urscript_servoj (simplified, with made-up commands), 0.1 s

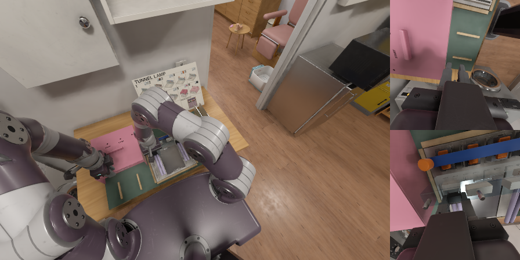R joints -31 40 30 88 0 22 31, 399 15 70, 0 0 -100, 0 -100 0, 31. L joints 5 17 20 124 0 19 -95, 351 213 178, 0 0 -100, -100 1 0, 18. Torso joints 837. Base. Camera 5 -30 830, 48 -25 -84, -45 -89 0
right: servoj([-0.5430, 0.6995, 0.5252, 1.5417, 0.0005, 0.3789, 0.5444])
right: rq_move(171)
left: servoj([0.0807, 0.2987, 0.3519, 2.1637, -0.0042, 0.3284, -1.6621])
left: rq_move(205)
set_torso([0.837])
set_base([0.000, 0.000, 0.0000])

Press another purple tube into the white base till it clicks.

right: servoj([-0.5408, 0.6975, 0.5260, 1.5439, 0.0010, 0.3782, 0.5418])
right: rq_move(255)
